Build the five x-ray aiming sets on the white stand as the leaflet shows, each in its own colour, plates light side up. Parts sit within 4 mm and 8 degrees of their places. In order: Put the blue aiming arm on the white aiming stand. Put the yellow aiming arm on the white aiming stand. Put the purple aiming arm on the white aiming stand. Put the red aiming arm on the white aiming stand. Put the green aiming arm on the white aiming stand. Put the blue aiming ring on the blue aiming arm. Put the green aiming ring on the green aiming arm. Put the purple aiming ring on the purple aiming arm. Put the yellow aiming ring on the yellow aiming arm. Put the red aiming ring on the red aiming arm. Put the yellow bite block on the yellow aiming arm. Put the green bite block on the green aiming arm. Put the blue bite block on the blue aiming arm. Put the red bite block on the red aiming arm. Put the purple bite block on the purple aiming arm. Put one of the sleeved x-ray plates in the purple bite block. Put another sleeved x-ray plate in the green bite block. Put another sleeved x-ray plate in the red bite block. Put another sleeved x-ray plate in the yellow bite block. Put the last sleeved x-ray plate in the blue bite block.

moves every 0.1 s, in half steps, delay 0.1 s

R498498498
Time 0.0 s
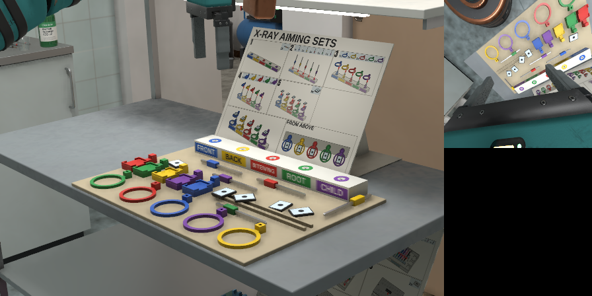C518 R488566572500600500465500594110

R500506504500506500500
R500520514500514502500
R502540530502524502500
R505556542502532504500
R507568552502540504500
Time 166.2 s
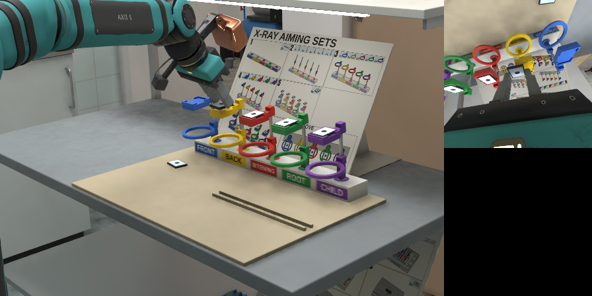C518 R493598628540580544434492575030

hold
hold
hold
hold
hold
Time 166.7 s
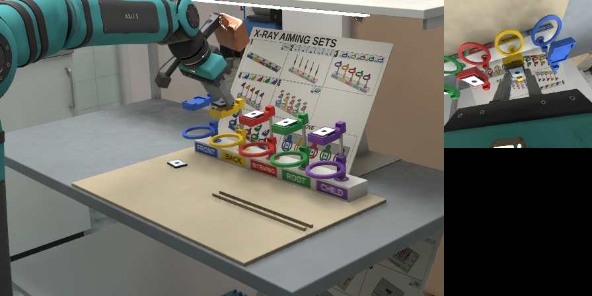C518 R493598632539581545434491575030

hold
R498500498
R498502498498500500500
R500504498
R504502496
R508500496500502498500
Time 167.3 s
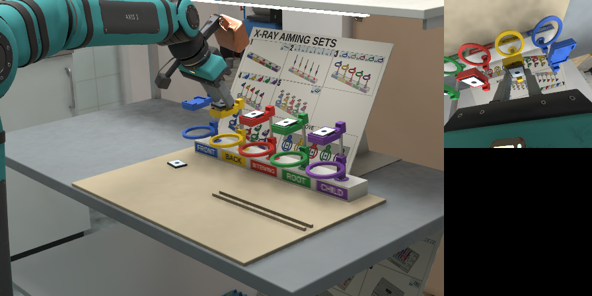C518 R493599632539581544434491575030

R508500496500502492500
R504502498498502486500
R496504498496500482500
R492504498496500482500
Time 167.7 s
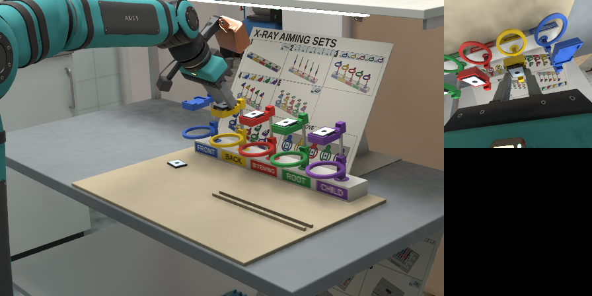C518 R494600632544579543434496575030

R492504498
hold
hold
hold
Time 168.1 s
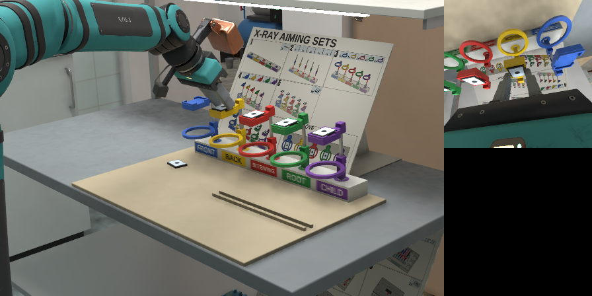C518 R493601632548577542434500575030

hold
R498496498500500500517
hold
hold
hold
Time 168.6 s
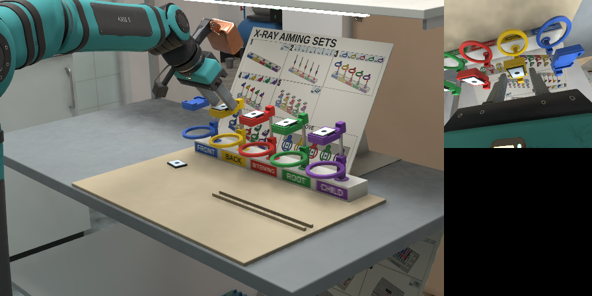C518 R493601632548577541434500575047

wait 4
R500496496
hold
hold
R484478480500506494500
R463468467502510488500
R425482463504514482500
